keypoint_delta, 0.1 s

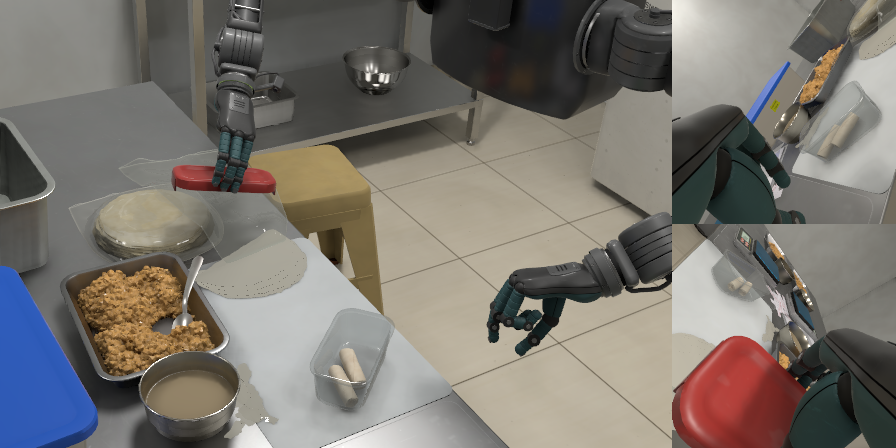R -150 782 1348, -29 91 -29, 28 -21 -94, 96, tips 15 -10 123, 21 102 125, 4 100 125, -12 100 121. L 267 782 942, -37 89 -25, 93 35 -15, 13, tips 15 -27 125, 15 -67 126, 6 -44 75, -10 -40 66. Camera 918, 3 54 84, 100 -5 0

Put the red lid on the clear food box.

R526500455504498473523503510t498518504i500493502m500491500r500498501 L500500500495498501503501500t500499499i499499500m500500500r500500499
